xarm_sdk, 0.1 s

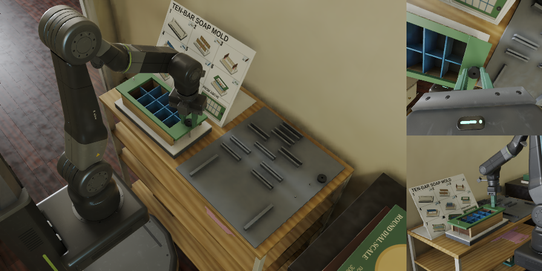R 423 -30 833, 0 0 -100, 45 -89 0, 28. Base. Camera -101 -710 1824, 41 47 -78, 75 -66 0
arm.set_servo_cartesian([423.0, -30.5, 833.2, 179.9, 0.1, 26.8])
arm.set_gripper_position(215)
base.move(0.0, 0.0, 0.0)

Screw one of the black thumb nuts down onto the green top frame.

arm.set_servo_cartesian([423.2, -30.3, 832.9, 179.8, 0.1, 16.7])
arm.set_gripper_position(0)
base.move(-0.1, 0.0, 0.0)
